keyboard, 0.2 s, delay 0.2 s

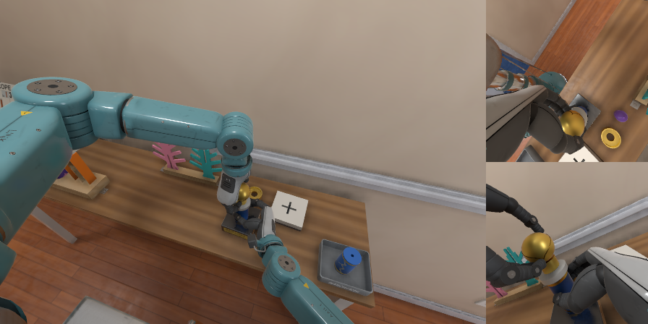R -1 557 349, -73 37 57, 61 -1 79, 35, tips 15 23 124, 20 73 125, 4 72 125. L -8 463 349, 32 80 51, 41 -60 68, 50, tips 15 -14 124, 21 -80 125, 4 -79 126. Base. Camera 1422, 0 71 70, 100 0 0

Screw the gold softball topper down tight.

R> x14 L> d2 f1 s1 q25 z7 index 0 1 0
